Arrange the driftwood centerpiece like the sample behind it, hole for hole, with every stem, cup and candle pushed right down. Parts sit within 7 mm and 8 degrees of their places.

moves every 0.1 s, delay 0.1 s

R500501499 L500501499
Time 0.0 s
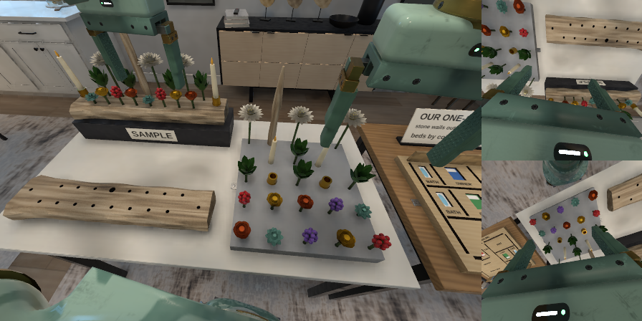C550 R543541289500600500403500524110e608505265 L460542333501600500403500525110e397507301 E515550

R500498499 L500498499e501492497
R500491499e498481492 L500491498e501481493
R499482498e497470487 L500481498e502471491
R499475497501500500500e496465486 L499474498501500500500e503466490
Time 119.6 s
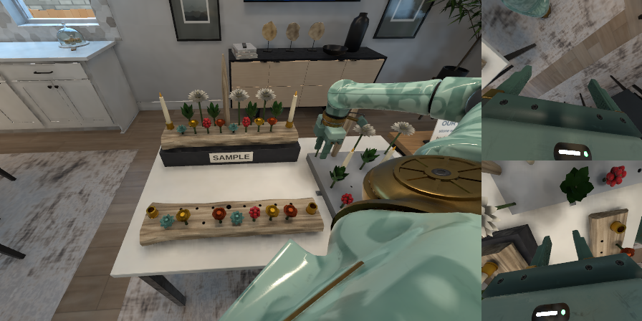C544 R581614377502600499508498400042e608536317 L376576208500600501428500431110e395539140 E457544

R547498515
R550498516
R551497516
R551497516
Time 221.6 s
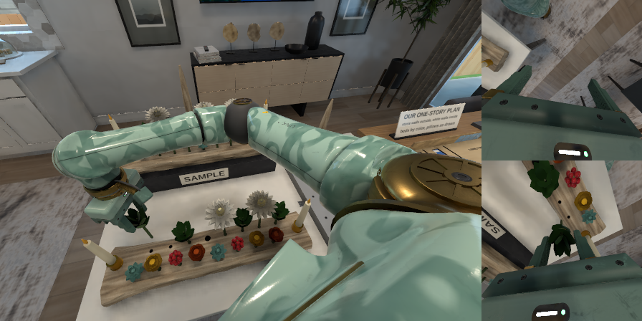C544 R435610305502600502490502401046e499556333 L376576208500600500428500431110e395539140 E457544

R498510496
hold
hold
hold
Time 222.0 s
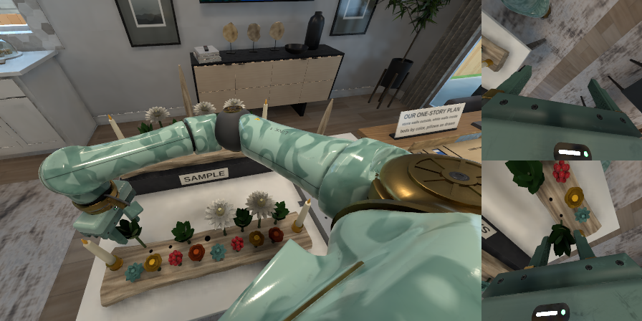C544 R433613303501600502490502401046e498557332 L376576208500600501428500431110e395539140 E457544

R504506499
R507511499
R506514499
R503515500
R501517500
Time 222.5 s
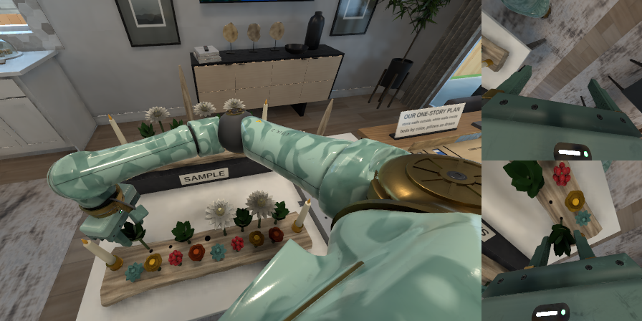C544 R435617303501600502490502401046e500561332 L376576208500600500428500431110e395539140 E457544

R500519500
R500518500
R500517500
R501515500
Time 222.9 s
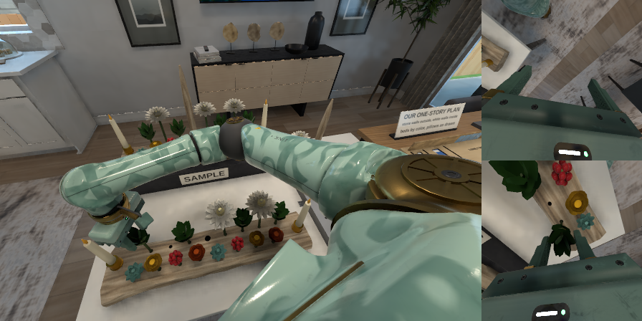C544 R435624303501600502490502401046e500565330 L376576208500600500428500431110e395539140 E457544

R501512499
R500507500
hold
hold
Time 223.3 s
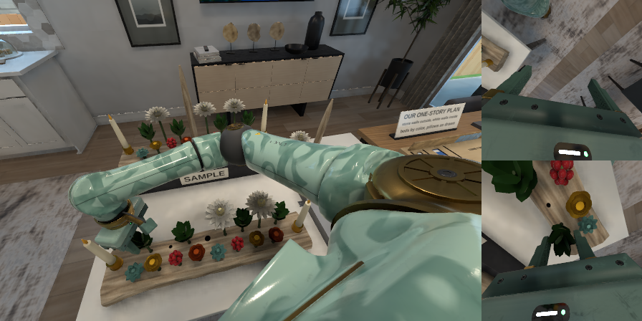C544 R435627303501600502490502401046e500567330 L376576208500600501428500431110e395539140 E457544

hold
R501501500500500500527
hold
hold
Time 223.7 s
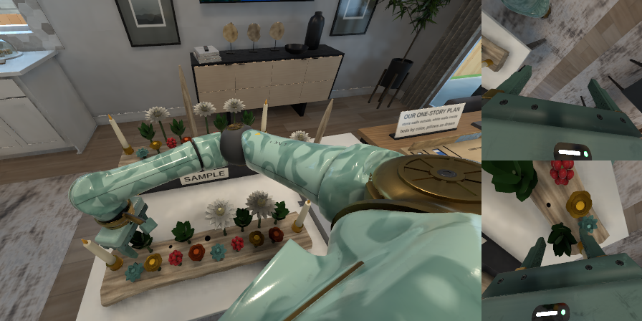C544 R435628303501600502490502401073e501567330 L376576208500600500428500431110e395539140 E457544

hold
R500497500
R500491500
R500479500
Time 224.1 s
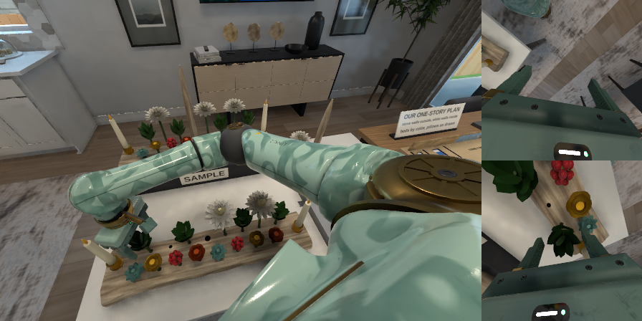C544 R435625303501600502490502401073e500566330 L376576208500600500428500431110e395539140 E457544

R500467500
R507464507
R519470518
R531481529e534487524
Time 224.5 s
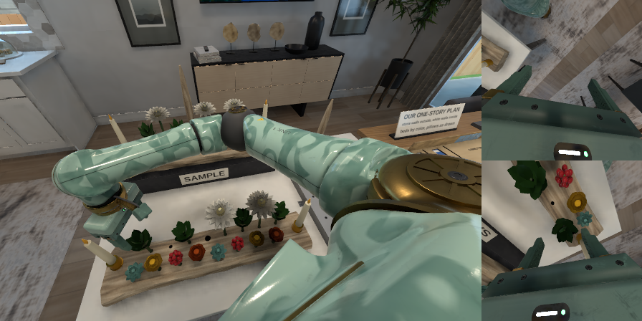C544 R439612306501600502490502401073e504557336 L376576208500600501428500431110e395539140 E457544

R539491536e543495524
R542498540499500500525
R542499540
R542499540500500499500
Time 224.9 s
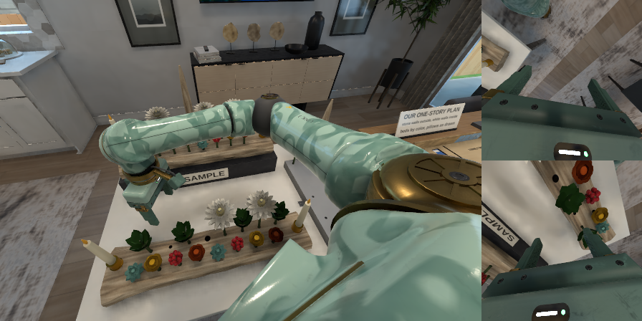C544 R455609322500600501490501401098e523556344 L376576208500600501428500431110e395539140 E457544

R542499539
R542499539
R541499539
R542499539
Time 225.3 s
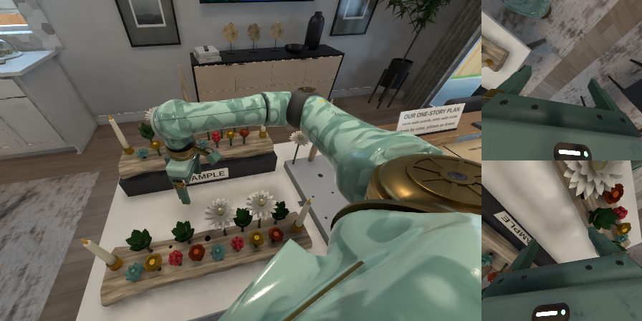C544 R472608338501600501490501401098e542554348 L376576208500600501428500431110e395539140 E457544

R542499538
R543498537
R544498536
R545498535
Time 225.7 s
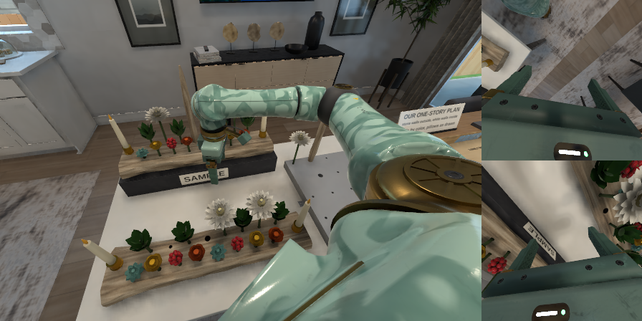C544 R490607353501600500490500401098e561552347 L376576208500600501428500431110e395539140 E457544

R546498534
R546498533
R547499532
R548499531
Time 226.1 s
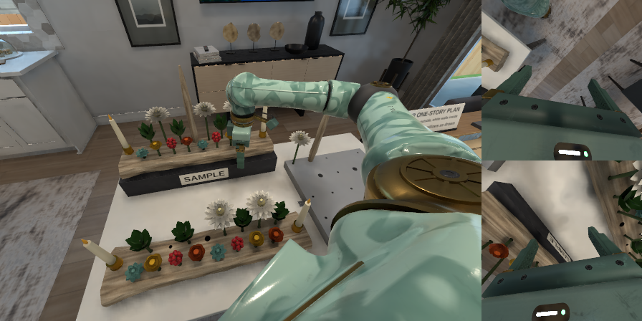C544 R509606367502600500490500401098e576549342 L376576208500600501428500431110e395539140 E457544

R549498529
R549498529
R549498528
R549498528
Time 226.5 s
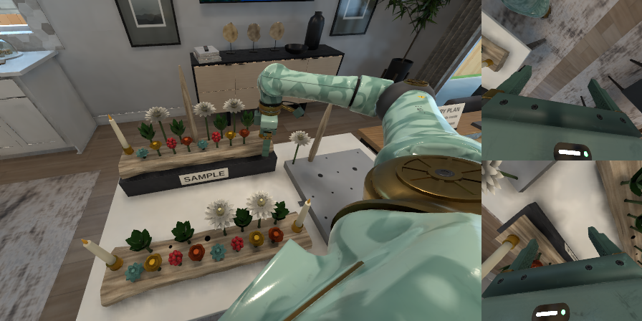C544 R532604380502600499490500401098e587546337 L376576208500600501428500431110e395539140 E457544

R549498528
R549499528
R549499528
R548498528
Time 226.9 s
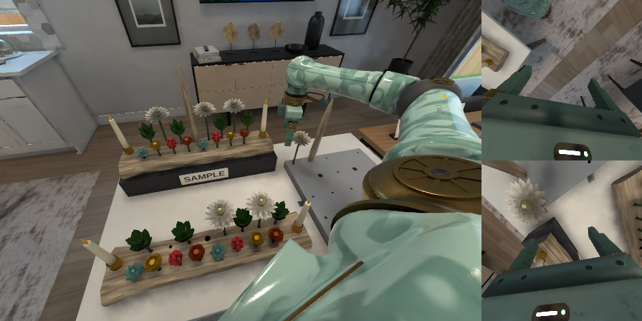C544 R550603390502600499490499401098e592544333 L376576208500600501428500431110e395539140 E457544

R546499526
R537503520
R522510512
R509511505
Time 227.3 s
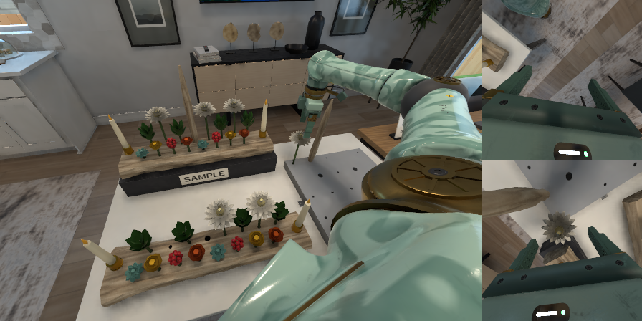C544 R565604398502600499490499401098e592544333 L376576208500600501428500431110e395539140 E457544

R502507501
R500503500
hold
hold
R497511500
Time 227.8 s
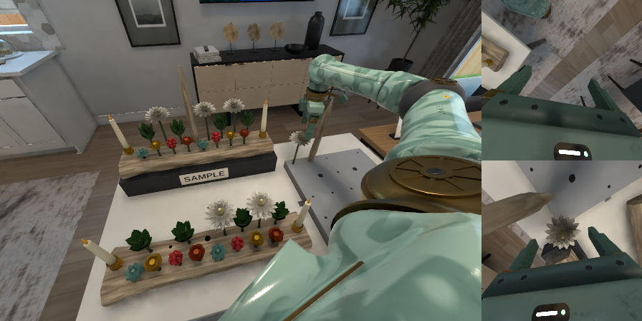C544 R566605399502600499490499401098e592544333 L376576208500600500428500431110e395539140 E457544

R494522501
R494529501
R495529501
R498525500
